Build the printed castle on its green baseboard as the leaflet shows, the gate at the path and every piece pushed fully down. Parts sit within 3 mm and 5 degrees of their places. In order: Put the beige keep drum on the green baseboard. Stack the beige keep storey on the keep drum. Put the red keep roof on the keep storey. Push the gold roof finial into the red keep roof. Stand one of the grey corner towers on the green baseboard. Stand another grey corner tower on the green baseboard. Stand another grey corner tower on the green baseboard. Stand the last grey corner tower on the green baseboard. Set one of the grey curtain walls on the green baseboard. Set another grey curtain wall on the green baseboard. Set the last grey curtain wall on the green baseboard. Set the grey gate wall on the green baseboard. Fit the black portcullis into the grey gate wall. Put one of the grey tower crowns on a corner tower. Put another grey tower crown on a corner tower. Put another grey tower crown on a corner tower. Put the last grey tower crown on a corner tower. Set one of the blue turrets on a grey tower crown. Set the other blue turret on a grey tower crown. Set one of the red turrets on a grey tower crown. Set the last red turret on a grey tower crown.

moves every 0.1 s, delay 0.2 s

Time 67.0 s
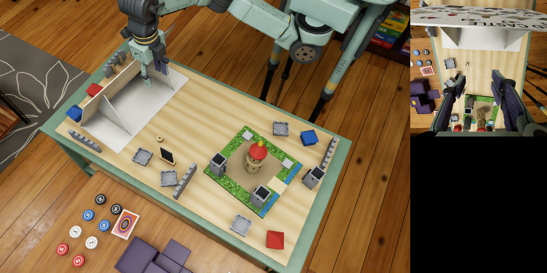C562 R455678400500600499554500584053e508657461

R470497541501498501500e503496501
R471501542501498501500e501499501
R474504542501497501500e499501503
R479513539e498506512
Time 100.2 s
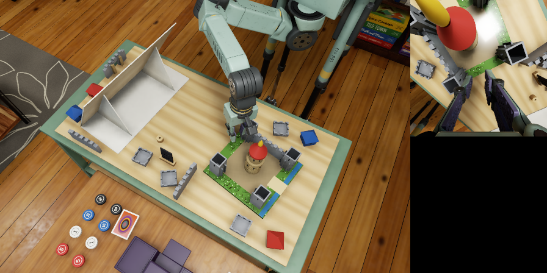C562 R517715367501600500405501470026e501666455

R466503483500519500500
R467503479500519500500
R469503477500518501500
R471503474500519501500
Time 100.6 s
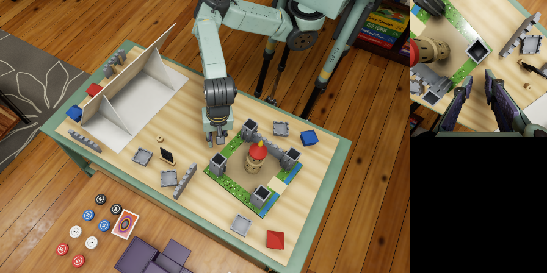C562 R501716360501600500400501499026e501667448

R473502472499519501500
R474503470499519501500
R476505470500518501500
R480513472500516501500
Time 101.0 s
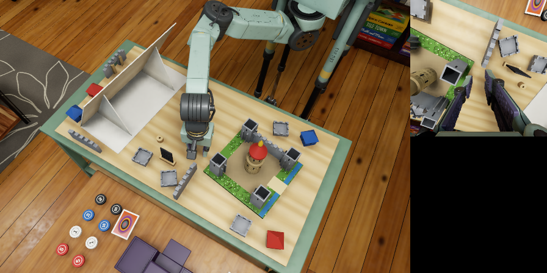C562 R488717349501600500404501527026e505670434

R484520476499513502500
R491520484499508502500
R497515492499504501500
R500508497
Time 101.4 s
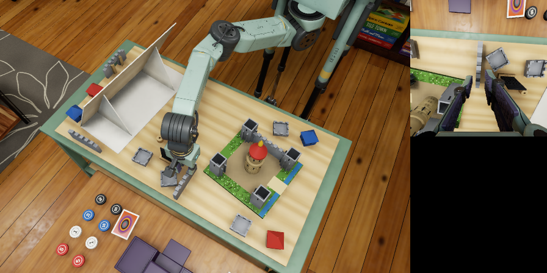C562 R480724338501600501413500548026e509676421

R500504499
hold
R500501500
hold
